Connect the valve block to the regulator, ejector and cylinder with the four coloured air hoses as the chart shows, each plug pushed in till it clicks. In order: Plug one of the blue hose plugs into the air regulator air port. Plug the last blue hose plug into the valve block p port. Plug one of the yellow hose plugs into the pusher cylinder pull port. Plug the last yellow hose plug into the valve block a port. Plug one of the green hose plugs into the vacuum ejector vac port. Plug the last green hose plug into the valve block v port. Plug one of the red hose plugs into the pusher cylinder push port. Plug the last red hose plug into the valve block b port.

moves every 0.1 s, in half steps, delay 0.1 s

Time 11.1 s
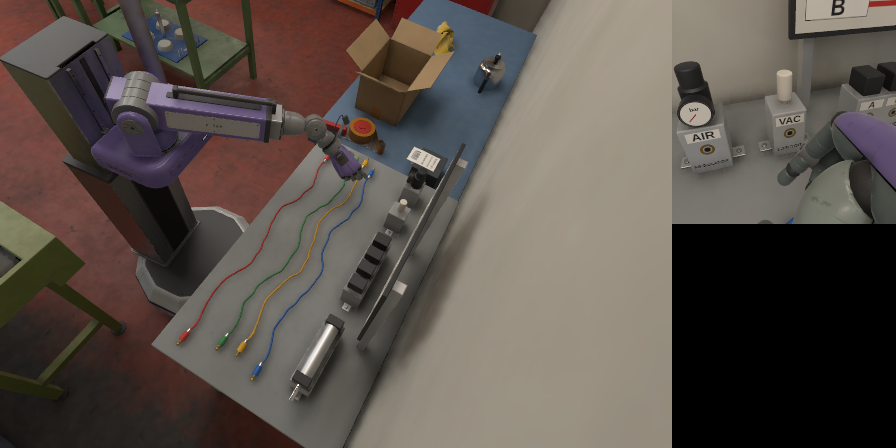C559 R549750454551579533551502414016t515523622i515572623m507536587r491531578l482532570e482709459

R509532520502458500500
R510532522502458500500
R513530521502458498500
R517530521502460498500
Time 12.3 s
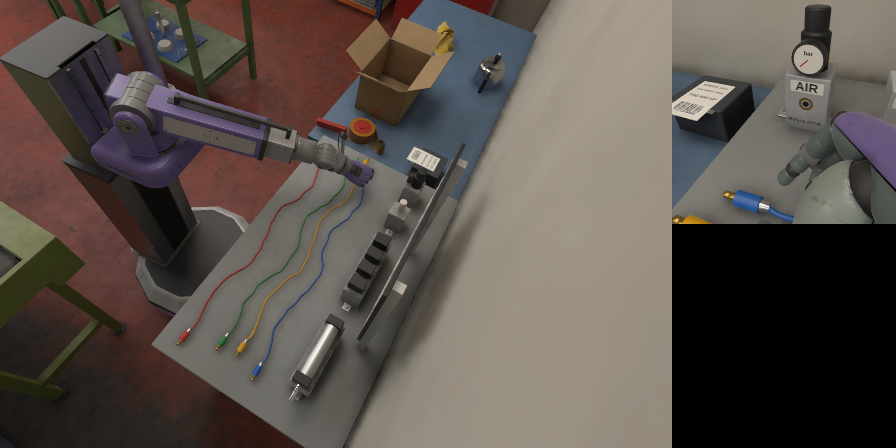C559 R555764465525579556590504456016t515523622i515572623m507536587r491531578l482532570e492719448

R507504505t500502500i500499500
R516512513t500504500i500498500m500500499
R526522523t501518495i502483497m500499497r500499497l501500498
R530530528t500501500i499500500m499500500r500500499l501500500
R526534523t500503500i500498500
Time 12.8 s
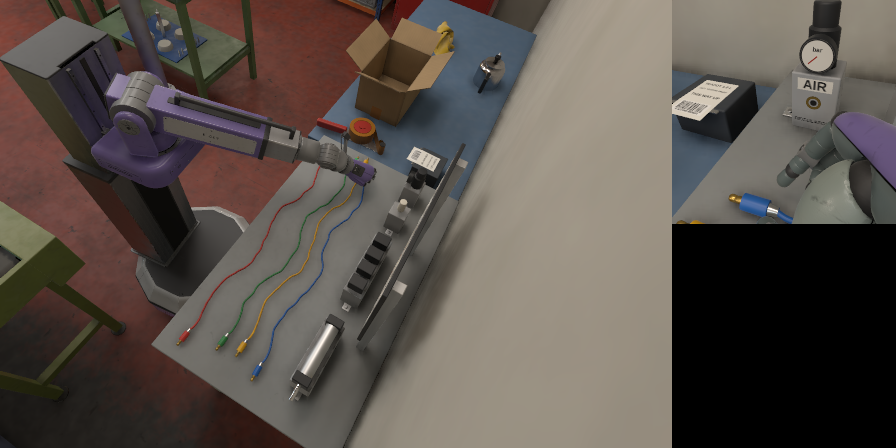C559 R558766468525579556590504456008t516528621i516568623m507536586r491531578l482532570e495722450

R516530515t501511496i502489497m500499498r500500498l501500499
R507524507t499495501i499503500m500500501r500500501l500500501
R501518504i499506501
Rm500501502
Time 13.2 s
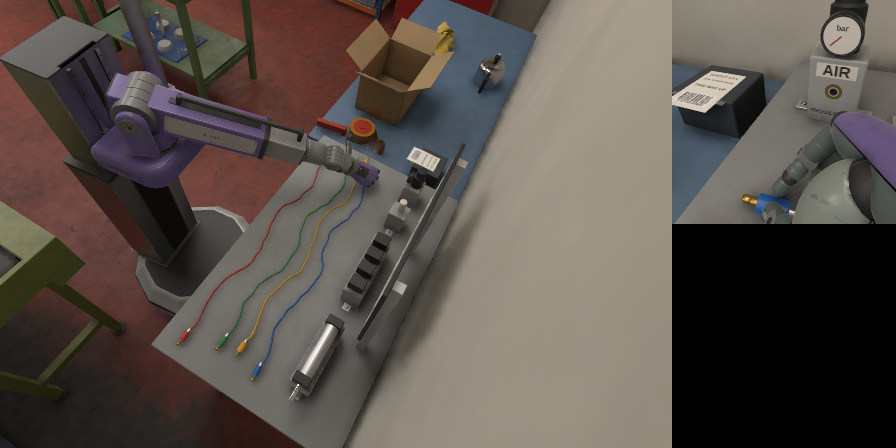C559 R562774472525579556590504456000t516534620i516562622m506536586r491531577l482532569e499728454

hold
hold
hold
hold
R498500500
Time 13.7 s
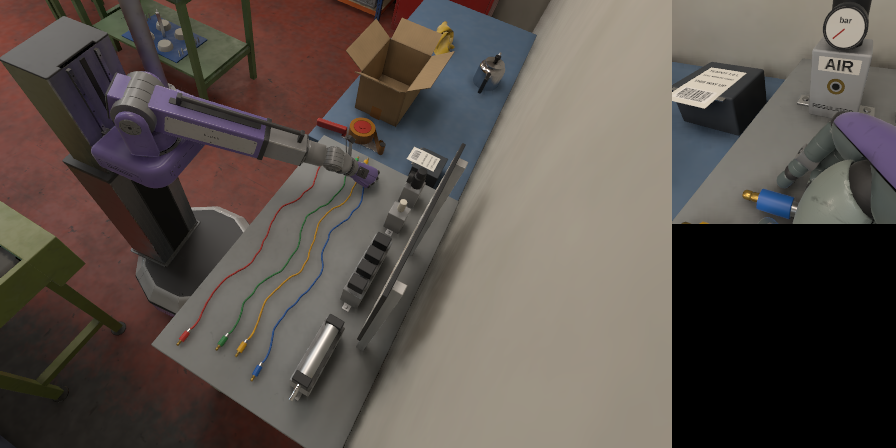C559 R562774472525579556590504456013t514526622i515570623m506536587r491531578l481532570e499728454

R498504500
hold
R498502498
R498502498
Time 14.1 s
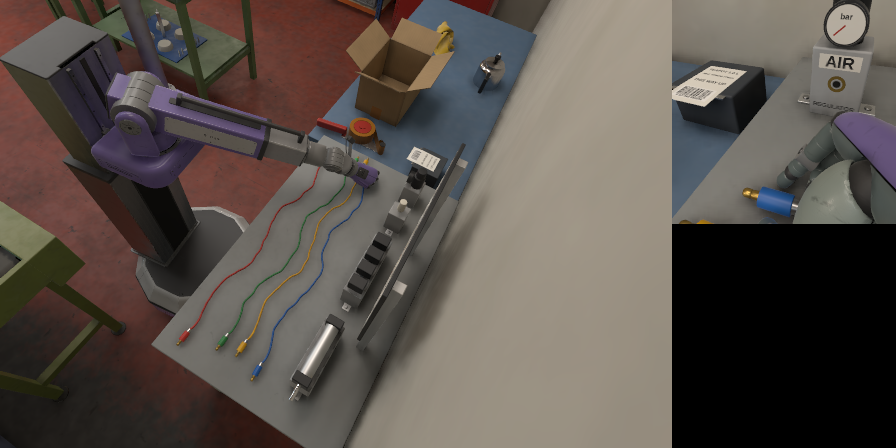C559 R562775472525579556590504456013t514525622i515570623m506536587r491531578l481532570e500729454

R498504498
R498498500
hold
hold
hold
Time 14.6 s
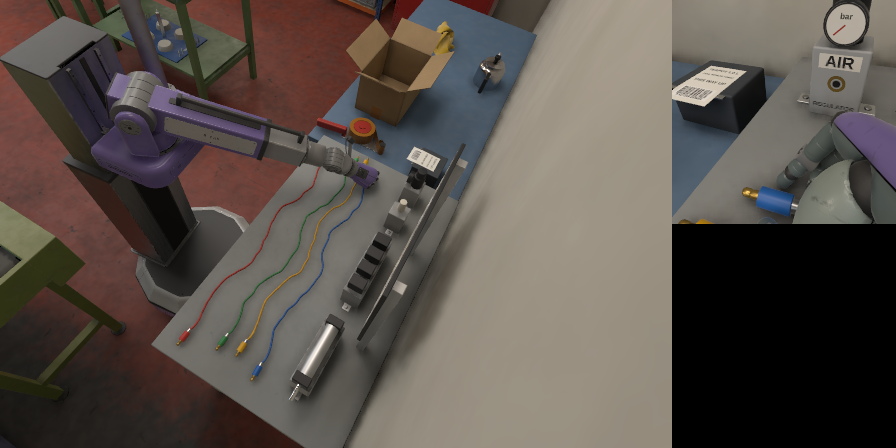C559 R562775472525579556590503456012t515525622i515570623m506536587r491531578l481532570e500729454

hold
hold
R498498498502498500500
R498496498
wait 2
R498498500
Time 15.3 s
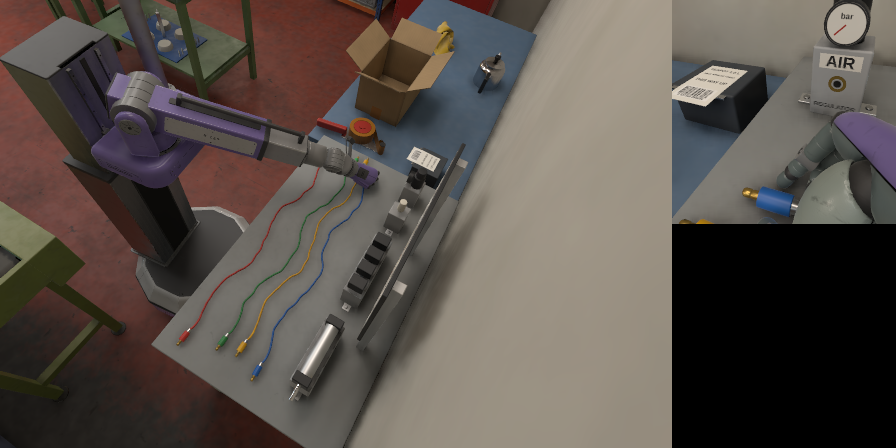C559 R562775472524579557590504456012t515525622i515570623m506536587r491531578l481532570e500729453

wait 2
Rt500503500i500494499
Rt500504500i500493499
Rt500504500
Rt500504500i500499500
Rt500503500
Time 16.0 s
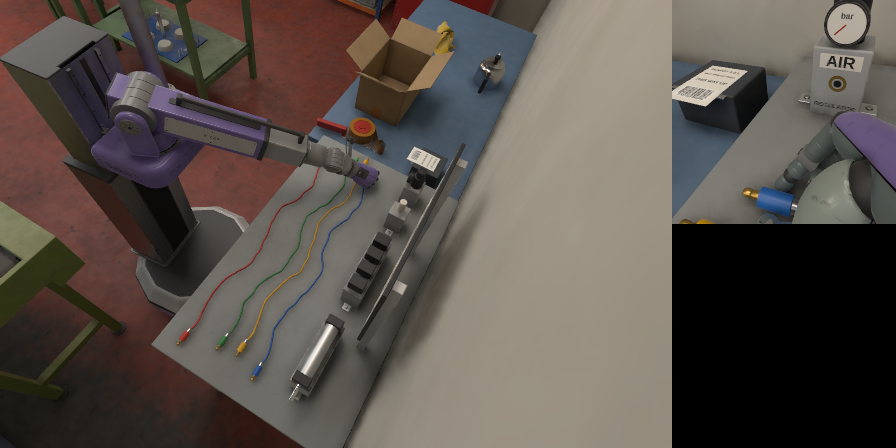C559 R562775472524579557590504456006t515529622i516563622m506536587r491531578l481532570e500729453

Rt500503500
Rt500504501i500498500
Rt500504500i500497499
Rt500504500
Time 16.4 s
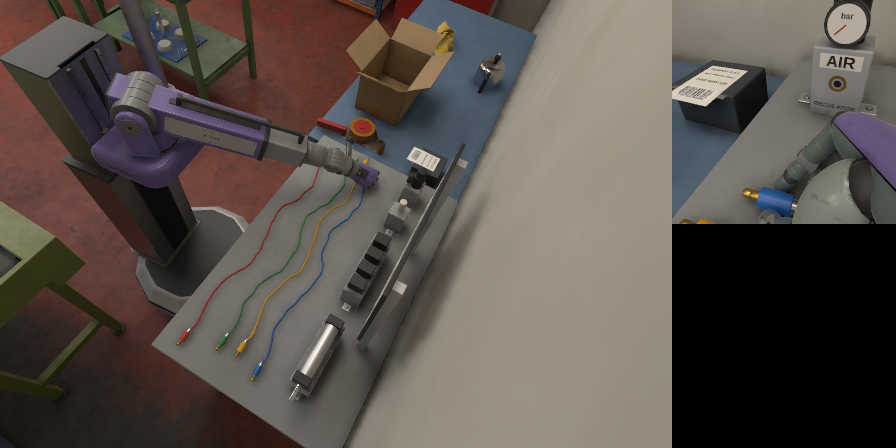C559 R562775472524579557590504456002t515533622i516564622m506536587r491531578l481532570e500729453

Rt500501499i500499500
Rt501509497i501492499m500499498r500500498l501500499
Rt502516494i503484496m500498496r500499496l502499497
Rt502520492i503479494m500498496l502499496
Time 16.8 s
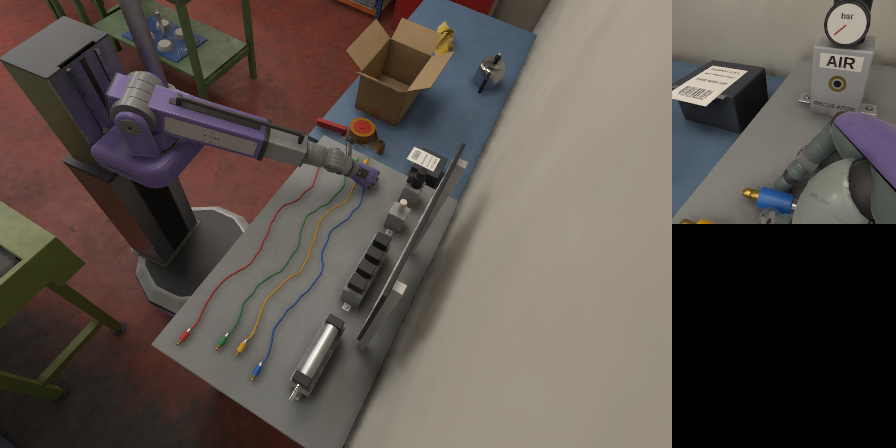C559 R562775472524579557590504456000t515534622i516563622m506536587r491531578l482532570e500729453

Rm500498496r500499496l502499496
R498484498502506500500t502521491i503479493m501498496r500499496l502500496
R501458494504514501500m501498496r500499496l501500496
R501446492508524501500t503522491m501499496r500499496l501499496
